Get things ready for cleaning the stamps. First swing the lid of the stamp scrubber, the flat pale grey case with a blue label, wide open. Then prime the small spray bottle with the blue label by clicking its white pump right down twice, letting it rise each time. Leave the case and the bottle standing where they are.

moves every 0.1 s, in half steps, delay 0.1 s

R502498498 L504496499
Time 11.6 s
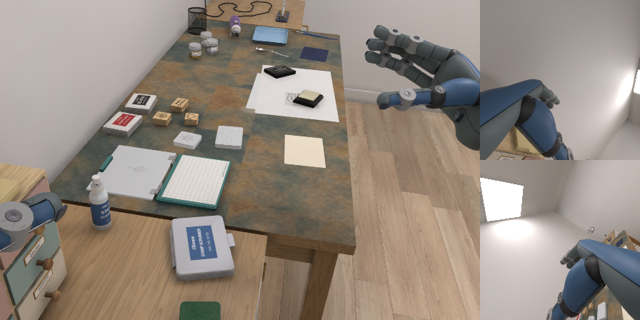C534 R569572440401488510513472595154t526483696i537667699m507668700r478668694e701541457 L439557326523496597593530479154t526517696i537333699m507332700r478331694e477477230

R496500497503498496500
R487506494507494493500
R469516490513490486500
R450530483518486479500
R435538478521482473500 L502496500
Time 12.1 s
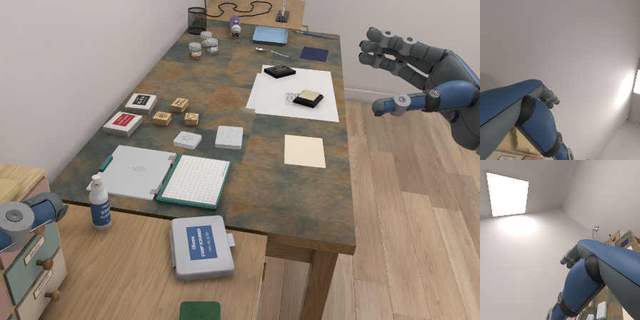C534 R565575438400493505507467594154t526483696i537667698m507668700r478668694e700539457 L440557326523496597593530479154t526517696i537333699m507332700r478331694e477477230

R429540475524482470500
R429540475526482468500
R431540477526482468500
R433538477526480468500
R435536476524480468500e449450503
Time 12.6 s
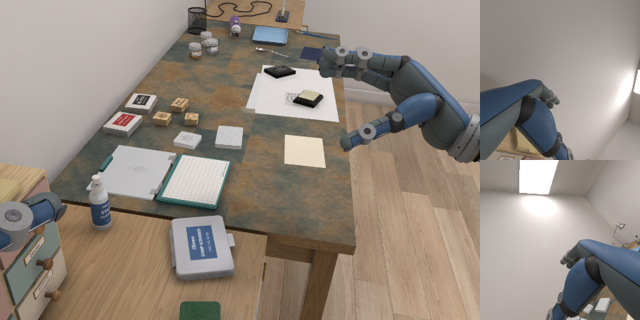C534 R548586432402516491484450585154t526483696i537667698m507668700r478669694e688532458 L439557326523496597593530479154t526517696i537333699m507332700r478331694e477477230

R437532478525482466500e447446500
R437532476525482466500
R439530478526482468500
R439530477526482468500
R443528479526482468500 L504496499
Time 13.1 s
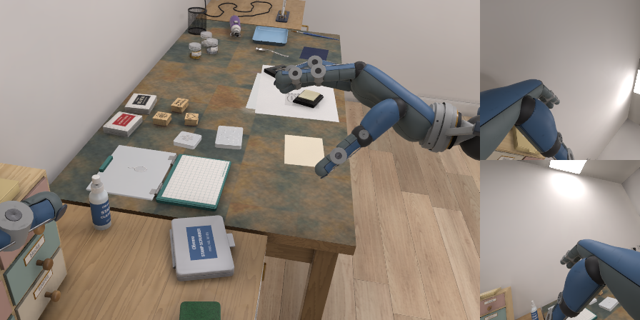C534 R533596427411541482459441569154t526483696i537667698m507668700r478669694e676521458 L439557326523496597593530479154t526517696i537333699m507332700r478331694e477477231

R443526479526482468500
R445524480526482468500
R447524478526482468500
R447522478528484469500
R449524480528484469500
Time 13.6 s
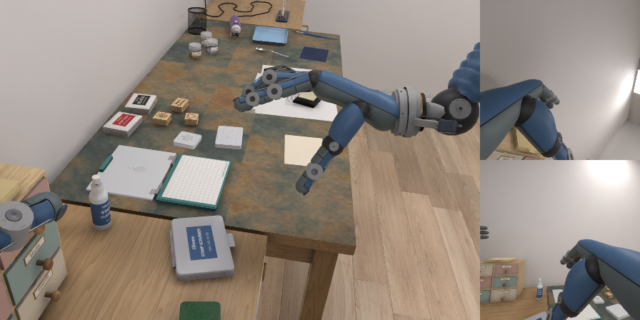C534 R520605422427565479435442549154t526483696i537667698m507668700r478669694e661507454 L439557326523496597593530479154t526517696i537333699m507332700r478331694e477477231

R443526477528482469500
R439532477526482468500
R436538474528482471500
R438542474528484471500
R442546475528484471500
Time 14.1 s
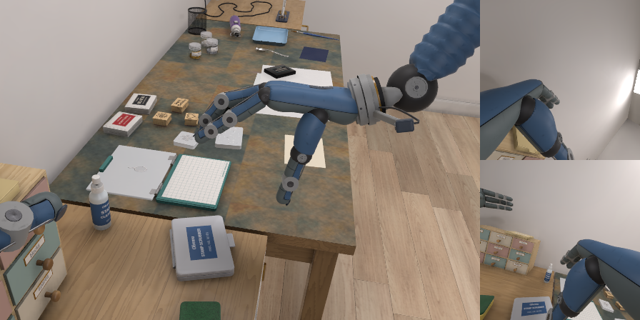C534 R507614417448584484416453526154t526483696i537667698m507668700r478669694e640493443 L439557326523496597593530479154t526517696i537333699m507332700r478331694e477477231

R444548475527484473500
R444560475527484475500
R445574478525486476500
R453574481522488482500
R468560488516492489500
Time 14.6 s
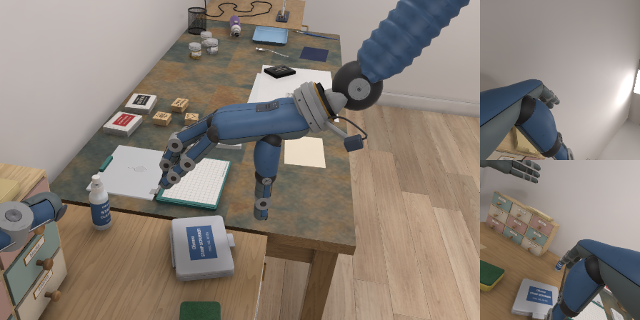C534 R495630413470595495405471506154t526483696i537667698m507668700r478669694e618492426 L439557326523496597593530479154t526517696i537333699m507332700r478331694e477476231

R483534493511496496500
R496514497
hold
hold
hold
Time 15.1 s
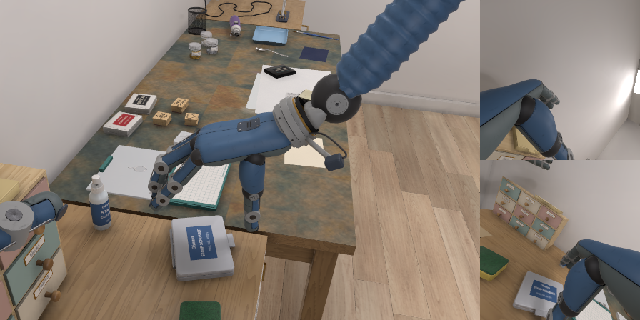C534 R491637412474597500403474501154t526483696i537667698m507668700r478669694e610497419 L439557326523496597593530479154t526517696i537333699m507332700r478331694e477476231

hold
hold
hold
R506494499
hold
hold
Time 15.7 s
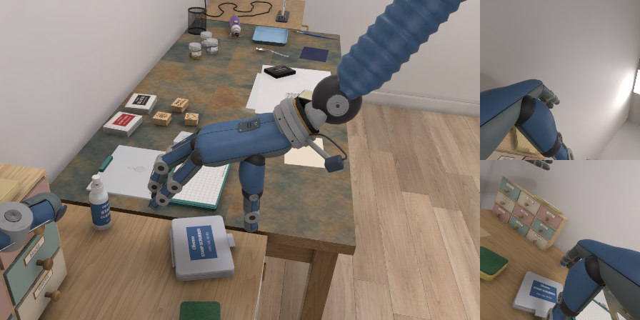C534 R491637412474597500403474502154t526483696i537667698m507668700r478669694e610496419 L439557326523496597593530479154t526517696i537333699m507332700r478331694e477476231

hold
R492524497500500488500
R483550493500500476500
R476566489500500469500
R475558491501500474500
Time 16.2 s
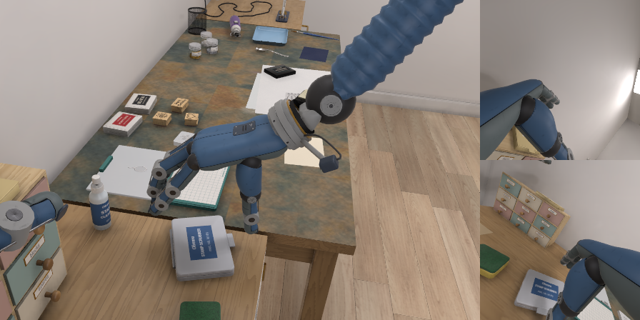C534 R491641412481598500402481501154t526483696i537667698m507668700r478669694e607499416 L440557326523496597593530479154t526517696i537333699m507332700r478331694e477476231

R481542494503502482500
R487528495504502489500
R491514496
R492504497
R498492498501500514500
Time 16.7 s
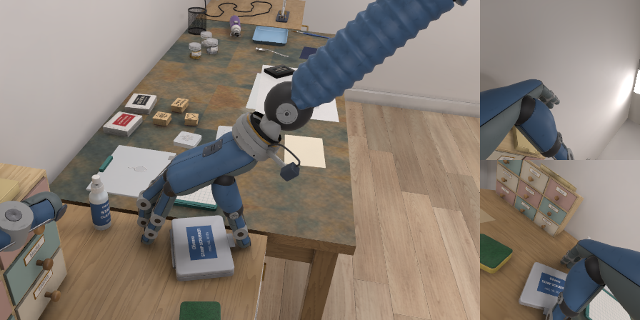C534 R487652410498600499400498502154t526483696i537667698m507668699r478669694e600510409 L439557326523496597593530479154t526517696i537333699m507332700r478331694e477476231

R502482498501500527500
R510470500501500539500
R514466499500500543500
R517464495500500545500t500503501
R517464495498498544500
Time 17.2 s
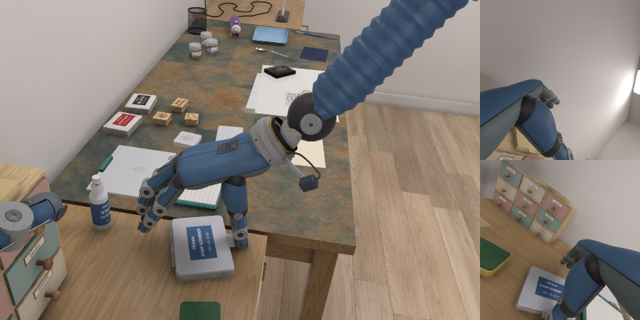C534 R486647411477597502403477502154t526480696i537667698m507668700r478669694e604506414 L439557326523496597593530479154t526517696i537333699m507332700r478331694e477476231

R520464493498498544500t500503501
R519462495496498542500t501503501
R515460495497498538500e545558553
R507456495496498532500
R499450496498498522500
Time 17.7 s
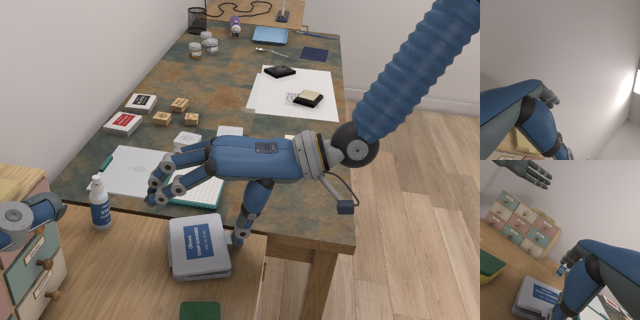C534 R488638410446584503416446501154t527484697i537667698m507668700r478669694e615513427 L439557326523496597593530479154t526517696i537333699m507332700r478331694e477476231

R489442494497498514500
R479434494497500504500t500499500
R467430492498500498500
R453428491499500492500
R441430489501498486500
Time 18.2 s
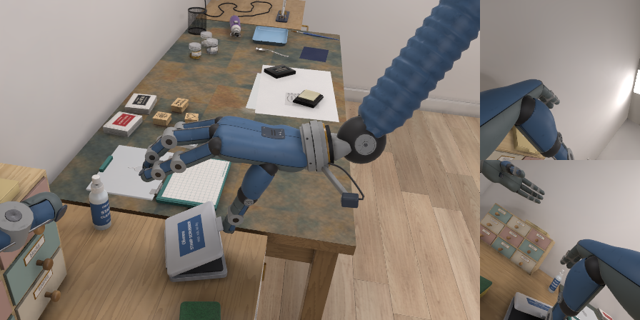C534 R485626409438578502422438502154t527483696i537667698m507668700r478669694e617509429 L439557326523496597593530479154t526517696i537333699m507332700r478331694e477476231

R429436487499500484500
R421442485499500484500
R414454482501500484500
R410464483501500484500
R414478482501502484500
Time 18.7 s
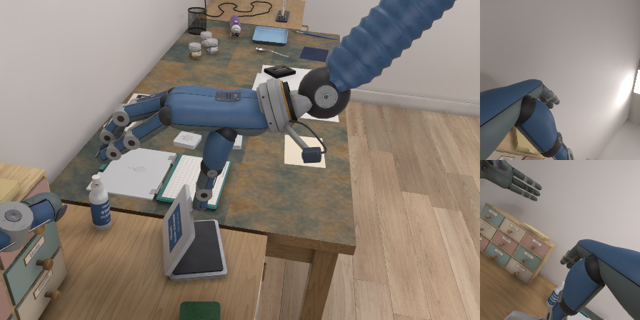C534 R468614406449586500414449501154t527483696i537667698m507668700r478669694e609498418 L439557326523496597593530479154t526517696i537333699m507332700r478331694e477476231

R421488485502502488500
R441496487503502494500
R457500490
R467502492t500499500
R469504492
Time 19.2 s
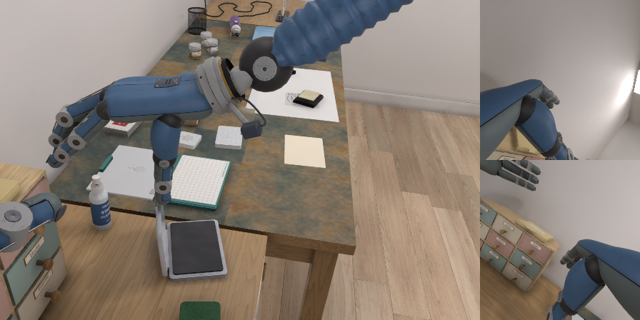C534 R452612403461592500408461501154t527483696i537667698m507668700r478669694e600503407 L439558326523496597593530479154t526517696i537333699m507332700r478331694e477476231

R469506490
R471506493
R475506493501502504500
R481504494
R491502496
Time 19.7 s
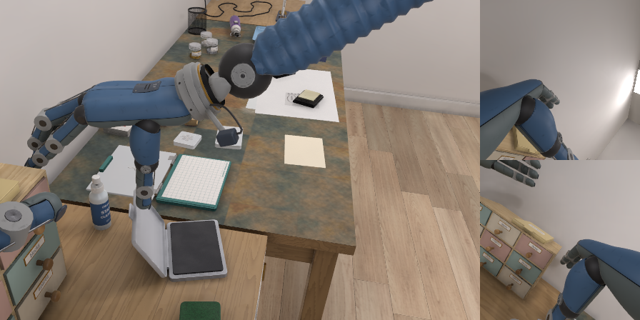C534 R444614401460591500409460501154t527482696i537667698m507668700r478669694e596511402 L439557326523496597593530479154t526517696i537333699m507332700r478331694e477476231

hold
hold
hold
hold
hold
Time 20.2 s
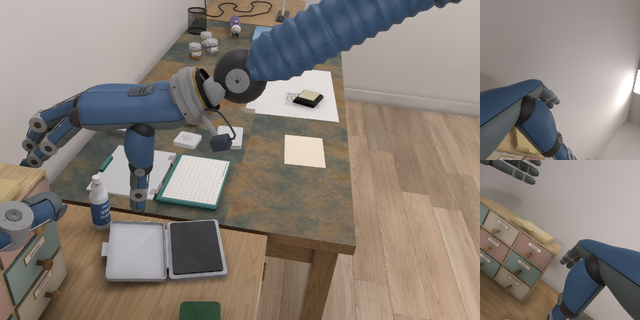C534 R442615401458591501409458502154t527482696i537667698m507668700r478669694e595514401 L439557326523496597593530479154t526517696i537333699m507332700r478331694e477476231

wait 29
R509482508t500514502i500493501m500492500r500492500
R512472523t500518502i500489501m500488500r500488500
R521472551500500498500t499515501i500487501m500488500r500488500
R526488570t499511500i500488500m500488500r500488500
R523506582t499511500i500489500m500488500r500488500
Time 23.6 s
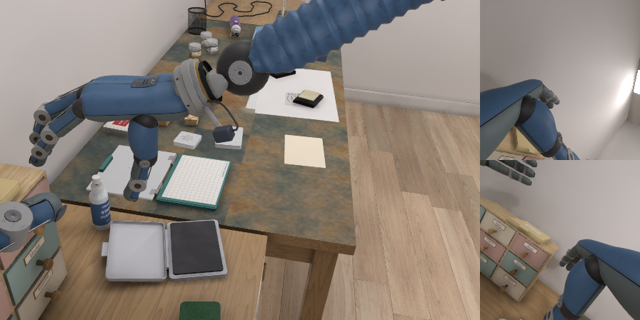C534 R443612405458591502409458501131t527499698i537655700m507656699r478657694e597512404 L439557326523496597593530479154t526517696i537333699m507332700r478331694e477476231

R520520579t500511500i500489500m500488500r500488500
R513524561498500502500t500511500i500489500m500488500r500488500
R508522542t500509500i500489500m500488500r500488500
R507512520t500509500i500489500m500488500r500488500
Rt500508500i500489500m500488500r500488500
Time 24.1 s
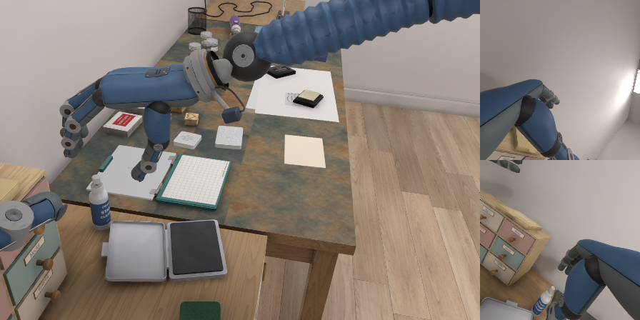C534 R446617421461592500408461501095t526516698i537636700m507636699r478637694e604527413 L439557326523496597593530479154t526517696i537333699m507332700r478331694e477476231

Rt500508500i500488500m500488500r500488500
Rt500508500i500488500m500488500r500488500
Rt500509500i500488500m500488500r500488500
Rt500509500i500487500m500488500r500488500
Rt500510500i500487500m500488500r500488500
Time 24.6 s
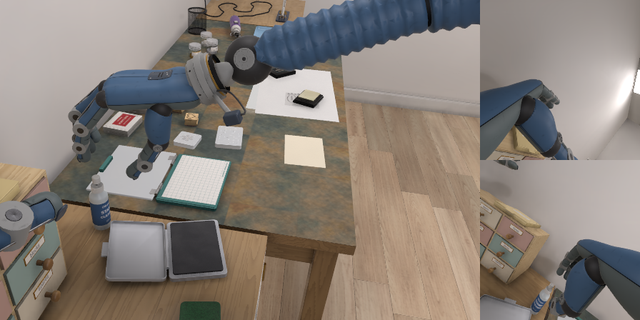C534 R446618423460591501409460501062t526529698i537617700m507617700r478617694e604529414 L439557326523496597593530479154t526517696i537333699m507332700r478331694e477476231

R505490493t500511500i500494500m500495500r500495500
R504488491t500511500i500495500m500495500r500495500
Rt501503499i500496499
Rt501511497i500490498m500493499
Rt500503499i500498499m500499499
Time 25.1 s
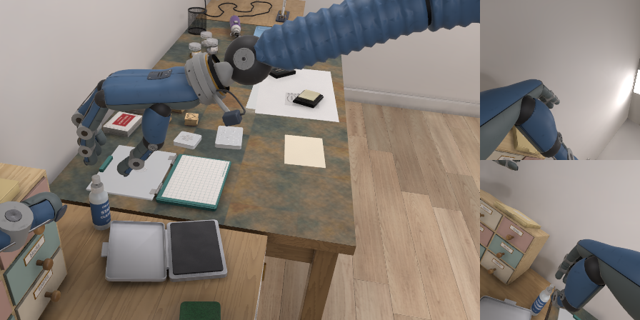C534 R446617422459591501409459501035t526544698i537603700m507604700r478605694e604529413 L439557326523496597593530479154t526517696i537333699m507332700r478331694e477476231

Rt501512498i500495499m500498499
Rt499497501i500505501m500502500
R507494495t500501500i500501500m500499500
R505506495t499495502i500504501m500501501
R505518497i500502501m500501501
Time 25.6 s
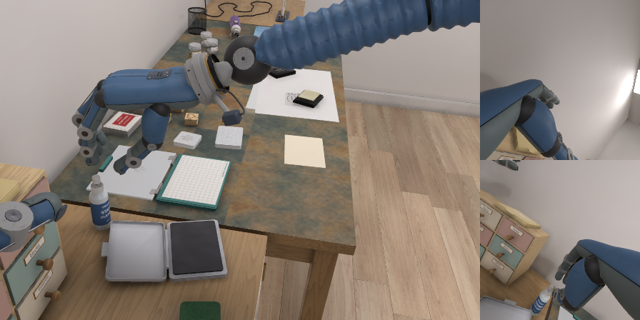C534 R446617422459591501409459501026t527549697i537601699m507602699r478604694e604529413 L439557326523496597593530479154t526517696i537333699m507332700r478331694e477476231

R505528497
R507528497t500499500
R507522495
R507518495
R507514497
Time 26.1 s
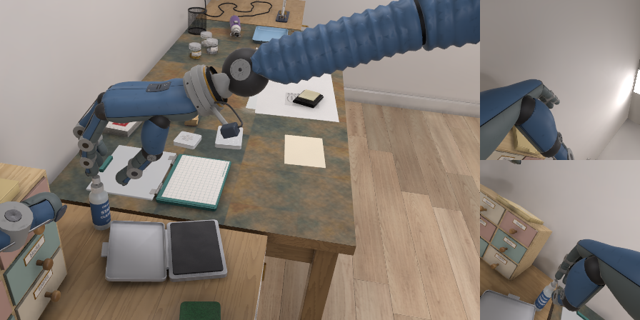C534 R445624422460592500408460501030t526547698i537603700m507603700r478604694e604536411 L439557326523496597593530479154t526517696i537333699m507332700r478331694e477476231

R509514498
R509516496
R511518496
hold
R511512496i500498499
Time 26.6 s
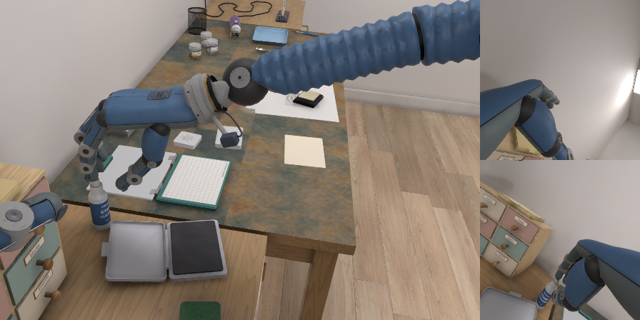C534 R445627422458591500409458501031t526547698i537605700m507603700r478604694e604541409 L439557326523496597593530479154t526517696i537333699m507332700r478331694e477476231

Ri500497499
Ri500496499
hold
R511506496i500496500
R509498496i500496500
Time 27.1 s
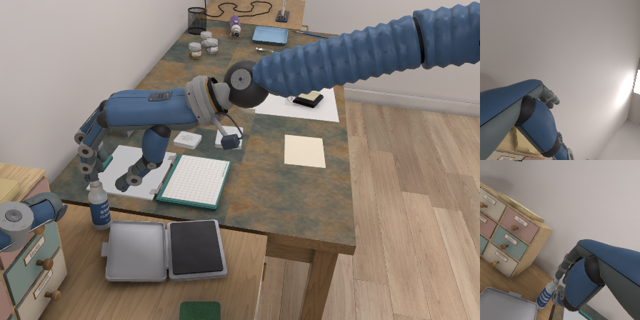C534 R445627422458591500409458502031t526547698i537605699m507603700r478604694e604542409 L439557326523496597593530479154t526517696i537333699m507332700r478331694e477476231

R509488496i500496500
R509478494i500496500
R509474496
R509474496
R507476495
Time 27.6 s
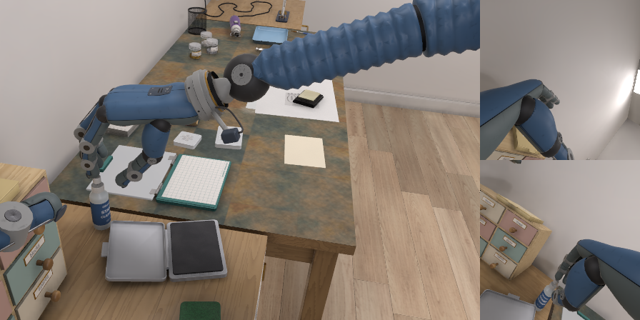C534 R445625422459591501409459502029t526547698i537601700m507603700r478604694e604538411 L439557326523496597593530479154t526517696i537333699m507332700r478331694e477476231

Ri500500499
R507488495i500502500
R507498493i500503500
R509504496
R509508496
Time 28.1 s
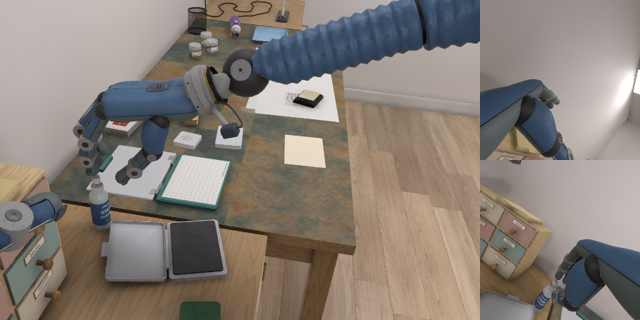C534 R445623422459591501409459501030t526547698i537602699m507603700r478604694e604535411 L439557326523496597593530479154t526517696i537333699m507332700r478331694e477476231

R509510498
R507512497
R507512495
R509516496
R509516496i500499501
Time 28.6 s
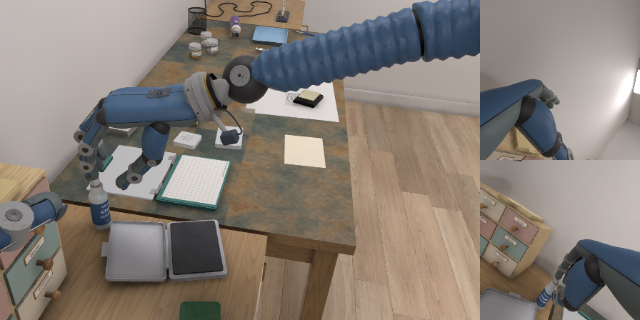C534 R445626422459591500409459501031t526547698i537604699m507603700r478604694e604540409 L439557326523496597593530479154t526517696i537333699m507332700r478331694e477476231

R511514496
hold
hold
Ri500496499
Ri500495499
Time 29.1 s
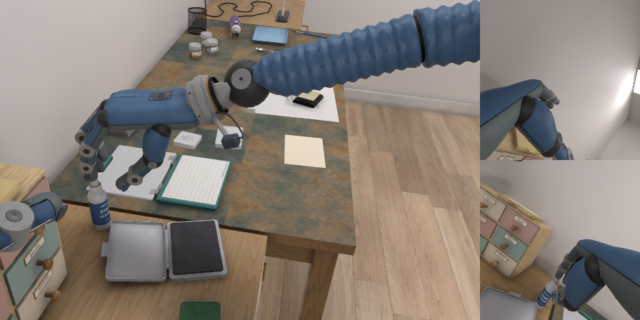C534 R445627422458591500409458502032t526547698i537606701m507603700r478604694e604542409 L439557326523496597593530479154t526517696i537333699m507332700r478331694e477476231

R509508494t500496500i500499499m500504500r500504500
R509498494t500488500i500510500m500513500r500512500
R509486494t500480500i499518500m500518500r500520500
R507474495t500476500i499524499m500519500r500521500
R507466497t500474500i499532498m500521500r500524500
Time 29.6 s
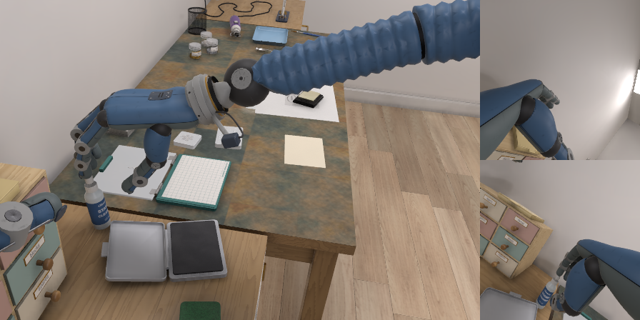C534 R445626422458591500409458502063t526531698i537620700m507619700r478621694e604541410 L439558326523496597593530479154t526517696i537333699m507332700r478331694e477476231

R507450495t500474500i500532499m500523501r500523500
R511436494t501479500i501525500m500526500r500527500
R524420490t501477499i501518500m500529499r500527500
R537412485t500482499i500511500m500523499r500516499
R559418478t500487498r500510499
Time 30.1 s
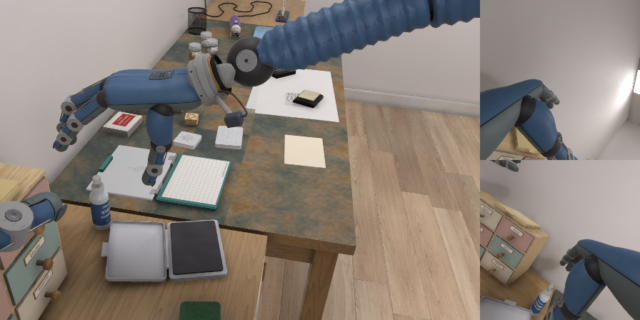C534 R447615422458591501409458502146t527491698i537664699m507660700r478663694e605527414 L439557326523496597593530479154t526517696i537333699m507332700r478331694e477476231

R578434474i500502500m500504500
R594450465
R602458464e524386500
R605460462e527396497
R600464464e529412497
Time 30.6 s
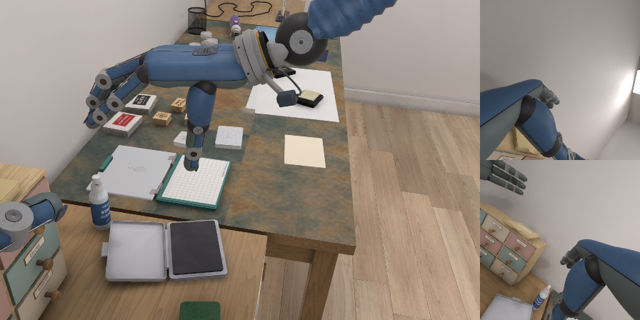C534 R466602417456590502410456503154t527482696i537665699m507668700r478669694e610491418 L439557326523495597593530479154t526517696i537333699m507332700r478331694e477476231

R583472467e528440503
R562478475e521464506
R536486482e511488506
R516492489e505504507
Re499514506
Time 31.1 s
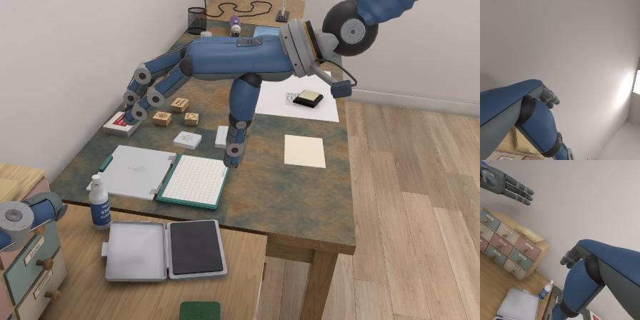C534 R482597412458591502409458502154t527482696i537665699m507668700r478669694e617473417 L439557326523496597593530479154t526517696i537333699m507332700r478331694e477476231

hold
hold
R504496499
hold
hold
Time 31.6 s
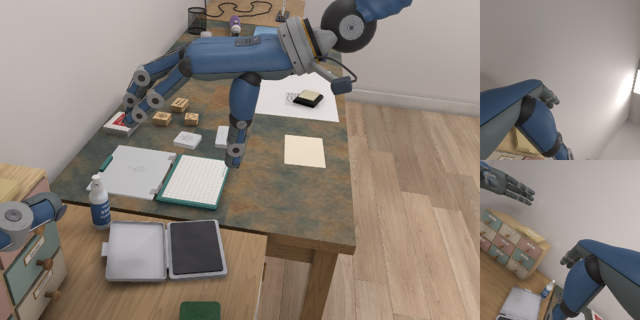C534 R482597412459591501409459501154t527482696i537665699m507668700r478669694e617473418 L439557326523496597593530479154t526517696i537333699m507332700r478331694e477476231

R504498501
hold
R504498501
hold
hold
hold
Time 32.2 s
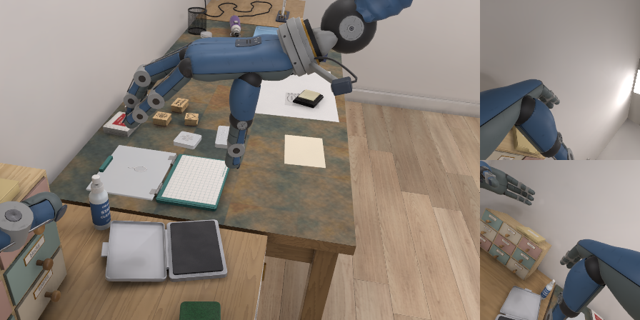C534 R482597412459591501409459501154t527482696i537665699m507668700r478669694e618474418 L439557326523496597593530479154t526517696i537333699m507332700r478331694e477476231

hold
hold
hold
hold
hold
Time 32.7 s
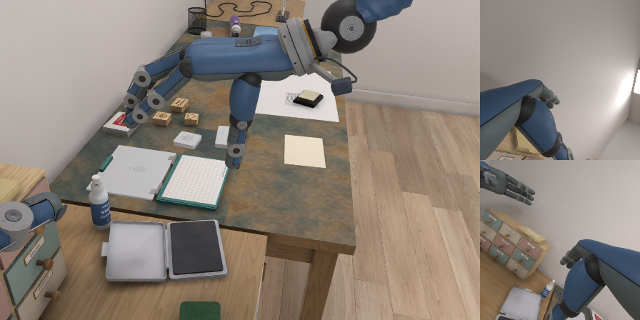C534 R482597412459591501409459501154t527482696i537665699m507668700r478669694e618474418 L439557326523496597593530479154t526517696i537333699m507332700r478331694e477476231

done
